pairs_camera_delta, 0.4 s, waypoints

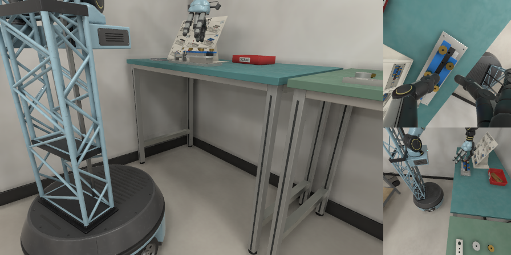R 42 -465 1149, 0 94 34, -36 32 -88, 33, tips 0 -29 175, 30 125 157, 0 27 178, -30 125 157. Base. Camera 951, 1 -94 -35

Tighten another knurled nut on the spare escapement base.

position x=-9 y=-6 z=+10 rotation rx=+0.4 ry=-44.4 rz=-16.4 grip=-1 thumb thumb_x=+0 thumb_y=+0 thumb_z=+0 index index_x=+0 index_y=+0 index_z=+0 middle middle_x=+0 middle_y=+0 middle_z=+0 ring ring_x=+0 ring_y=+0 ring_z=+0 | base forward=+0 left=+0 turn_left=+0.0
